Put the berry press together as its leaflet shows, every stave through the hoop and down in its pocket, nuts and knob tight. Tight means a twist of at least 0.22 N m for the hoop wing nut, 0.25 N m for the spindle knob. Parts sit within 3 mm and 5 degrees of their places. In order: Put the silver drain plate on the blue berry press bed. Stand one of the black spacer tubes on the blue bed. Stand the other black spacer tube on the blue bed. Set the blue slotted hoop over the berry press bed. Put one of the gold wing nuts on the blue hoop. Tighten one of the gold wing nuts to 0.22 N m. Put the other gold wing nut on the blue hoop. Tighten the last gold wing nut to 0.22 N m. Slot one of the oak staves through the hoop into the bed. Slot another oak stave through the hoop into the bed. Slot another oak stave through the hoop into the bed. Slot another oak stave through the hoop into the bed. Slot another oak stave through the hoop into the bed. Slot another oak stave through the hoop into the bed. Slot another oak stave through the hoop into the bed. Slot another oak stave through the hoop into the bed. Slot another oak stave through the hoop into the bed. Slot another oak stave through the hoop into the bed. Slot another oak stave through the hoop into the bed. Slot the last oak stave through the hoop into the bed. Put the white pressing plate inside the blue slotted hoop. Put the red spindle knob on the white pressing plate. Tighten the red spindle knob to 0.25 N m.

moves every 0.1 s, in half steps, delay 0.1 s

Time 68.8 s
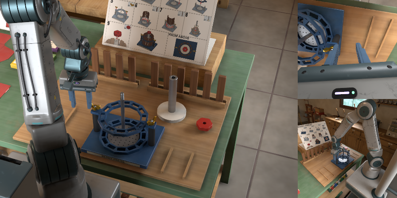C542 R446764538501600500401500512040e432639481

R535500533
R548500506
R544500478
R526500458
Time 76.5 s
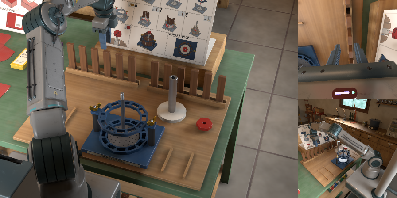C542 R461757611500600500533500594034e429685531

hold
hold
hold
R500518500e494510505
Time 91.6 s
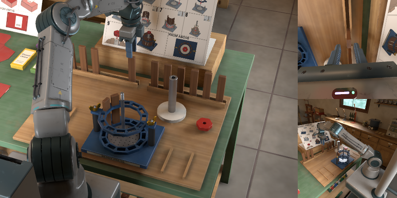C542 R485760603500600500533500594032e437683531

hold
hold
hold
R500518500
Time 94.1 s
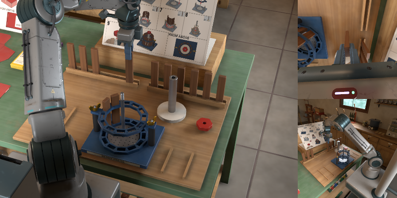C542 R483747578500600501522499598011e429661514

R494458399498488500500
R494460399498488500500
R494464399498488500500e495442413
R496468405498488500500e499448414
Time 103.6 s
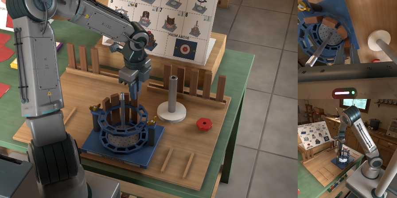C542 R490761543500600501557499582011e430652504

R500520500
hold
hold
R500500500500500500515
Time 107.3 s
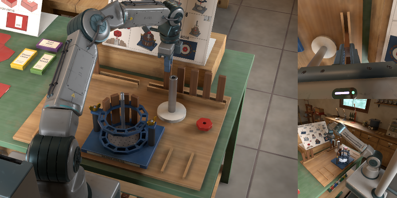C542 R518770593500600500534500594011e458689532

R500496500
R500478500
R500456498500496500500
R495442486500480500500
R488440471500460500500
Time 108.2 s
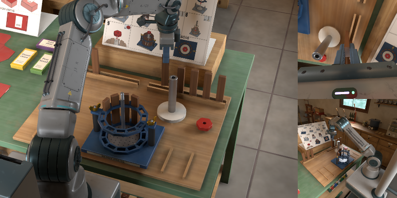C542 R515753585500600501495499600011e453673524

R474448432498418500500
R472452431498418500500
R470454429498418500500
R470456427498418500500
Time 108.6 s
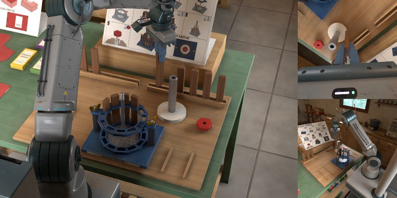C542 R509741569501600501436500577011e449654507

R470460423500420500500
R470464423500420502500
R468466423498420502500e491452415
R470470425498418500500
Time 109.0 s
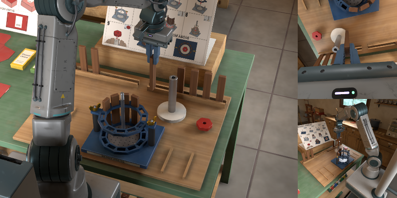C542 R503734556500600501407500537011e448644494

R470474427498418500500
R474480432500422500500
R480500448500434500500
R485520467498448500500
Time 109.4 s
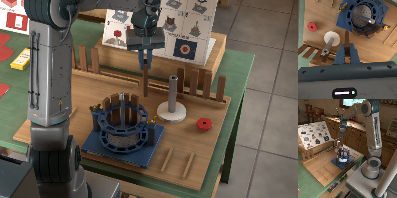C542 R497729541500600501402501481011e447636476

R493538483498470500500
R499544494
R500532498
R500512500500500500500
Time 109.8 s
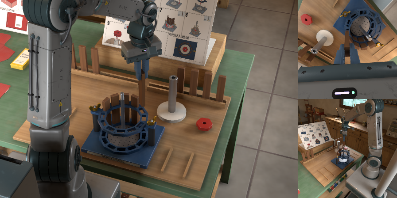C542 R495735536500600500410500457011e448636474

R500500500
hold
R500502502
R502512500
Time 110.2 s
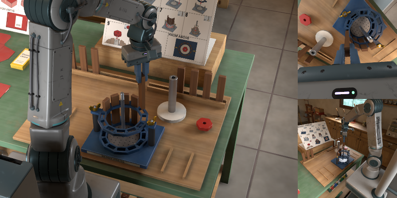C542 R495737536500600500410500457011e448636475

R502522500502500502500
R502528500
R500526500
R500532500
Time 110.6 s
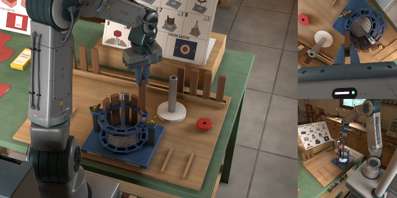C542 R496741536499600501410500457011e449637478

R500544500
R500564500
R500578500
R500572500e506522549
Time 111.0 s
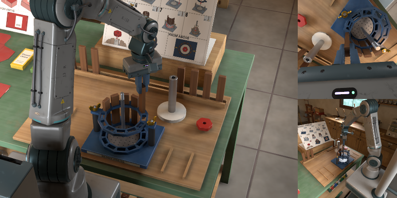C542 R495752536499600501410500457011e450640485

R500556500
R498542500
R500534500
R500520500
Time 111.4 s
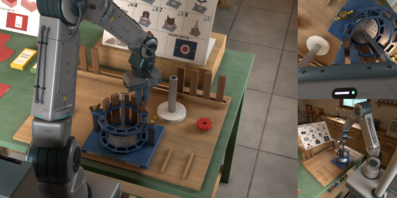C542 R495762536499600501410500457011e451643490

hold
hold
R500502500
R500502500500500500515
hold
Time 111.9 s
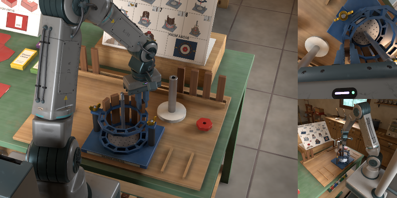C542 R495765536500600501410500457011e452644492

hold
hold
hold
hold
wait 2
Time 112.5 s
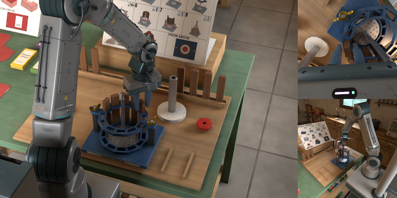C542 R495765536500600501410500457026e452644492

R500496500
R500478500
R502454502500498500500
R505432510500488500500
R516422523500476500503
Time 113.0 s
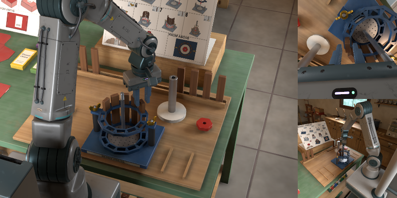C542 R495759537500600501410500456026e451642489

R534434549500464500500
R550456572500458500500
R559484589498458500500
R562502594498462500500
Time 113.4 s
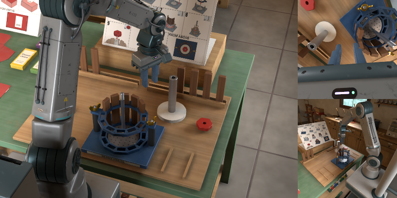C542 R505747550500600501427500432029e455644492

R562516594500466500500e541560580
R562524594502468498500
R560528593502470498503
R561530591502470500500
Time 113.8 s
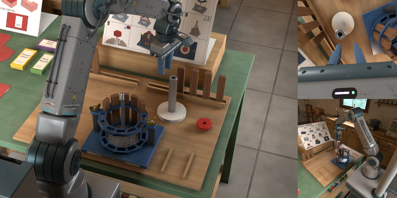C542 R516750567500600500442500418031e461654504

R559534589502470500500
R555536583502472498500
R543536566502476498500
R530532545502480500500
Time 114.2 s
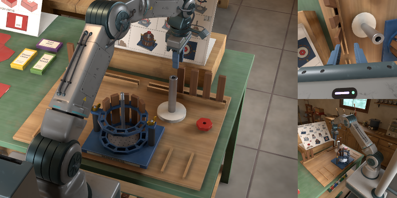C542 R527757584500600500460500408032e473671517

R514520521
R505508506
R500500502500500498500
hold
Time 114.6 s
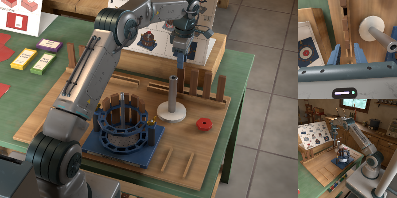C542 R530760588500600501466500406032e478679520

R500500500
R500502498
R500516500
R500534502
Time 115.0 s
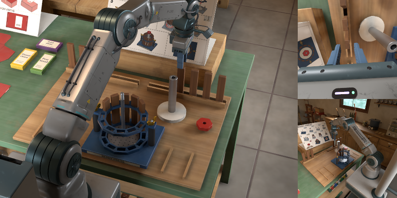C542 R530760588500600500466501406032e478679520

R500544500
R500540500
R500526500
R498514500500500500468
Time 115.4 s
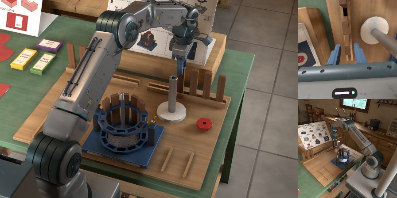C542 R530769588500600500466500406032e479683522

hold
hold
R500500500
R500496500
R500478500e492492499
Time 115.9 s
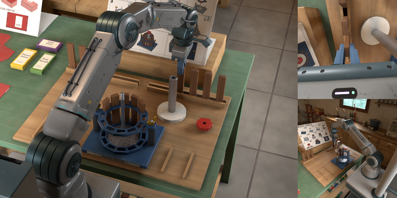C542 R530769588500600500466500406011e479682522

R502458496502502500500e491482493
R503442484502508500500
R509436467500518500500
R513428447498530500500
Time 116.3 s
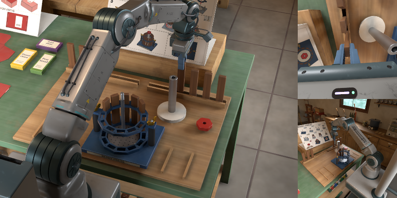C542 R530761586500600501463501407011e477679521

R512426431498540500500
R509422422500544500500
R503422420500546500500
R493424419500546502500
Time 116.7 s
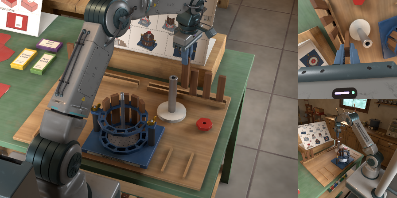C542 R532745572501600501439502421011e474666512

R485428418498546502500
R473432419498546500500
R459440420498546500500
R444450421498546500500e439440433
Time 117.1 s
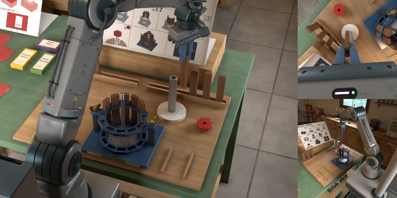C542 R527730554501600501414501449011e463649496

R434460422500546502500e440444429
R424476425500546502500
R418490429498546500500
R415506433498546500500
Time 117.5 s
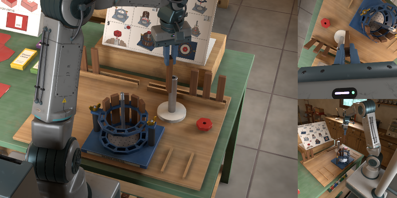C542 R515724540500600501403501475011e454640485

R417520439498546500500
R430534452500538502500
R449542468500526502500
R473546484498514500500
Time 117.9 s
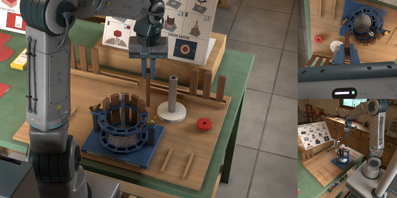C542 R499729529500600501400500504011e448634468

R491546493
R498530500
hold
R500500500
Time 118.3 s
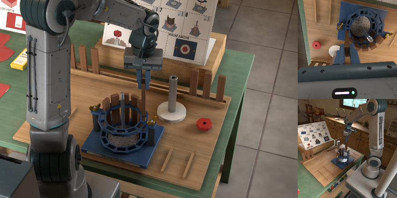C542 R497737528501600500400501508011e447634469

hold
R500502500
R502512498502500502500
R502524498
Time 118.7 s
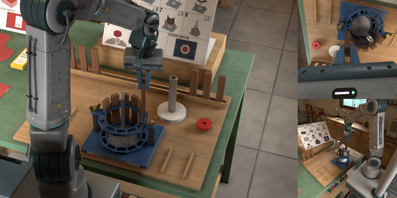C542 R497738528500600501400500508011e447634470

R502528498
R500526500
R500532500
R500544500
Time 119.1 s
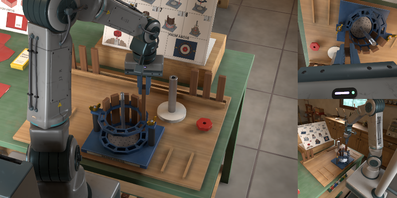C542 R497744527500600501400500508011e448636473

R500564500
R500576500
R500572500
R500556502
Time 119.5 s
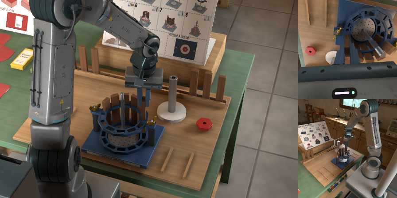C542 R497756528500600501400500508011e449638481

R498542500
R500532500
R500520500
hold
